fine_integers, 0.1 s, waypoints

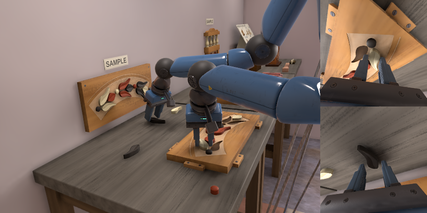R 620 -119 27, 42 -14 -90, 31 95 0, 40. L 333 45 38, 14 -32 -94, 91 40 0, 28. Base. Camera 68 689 366, 51 -81 -30, -85 -52 -7
62032,-11891,2655,4238,26535,-997,3998,33269,4469,3830,15433,23696,-2802,2790,0,0,0

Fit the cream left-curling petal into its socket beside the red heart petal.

62033,-11909,2719,4153,26551,-1054,0,33282,4445,3501,15465,23637,-2826,3213,-22,40,10
